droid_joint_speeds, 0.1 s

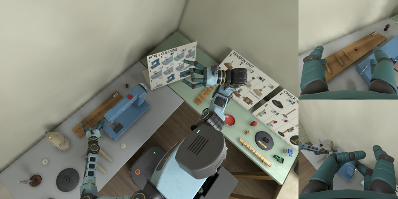R joints 13 61 66 142 -65 89 -78, 303 -265 619, 78 56 -28, 61 -79 10, 25, tips 19 24 104, 19 66 131, -19 14 131, -19 -14 131. L joints 45 44 -82 80 129 6 24, 598 133 95, 73 -52 -44, -58 -81 0, 112, tips 19 66 131, 19 -66 131, -19 -66 131, -19 66 131. Torso joints 812. Base. Camera 209 195 1290, 18 -35 -92, -73 -68 12

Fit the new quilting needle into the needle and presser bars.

[0.00, 0.00, 0.00, 0.00, 0.00, 0.00, 0.00, 0.77, 0.000, 0.000, 0.000, 0.000, 0.000, 0.000, 0.000, 0.000, 0.000, 0.000, 0.000, 0.000, -0.73, -0.20, 1.32, -0.28, -0.13, -1.31, -0.86, 0.00, 0.000, 0.000, 0.000, 0.000, 0.000, 0.000, 0.000, 0.000, 0.000, 0.000, 0.000, 0.000, -0.001, 0.000, 0.000, 0.00]
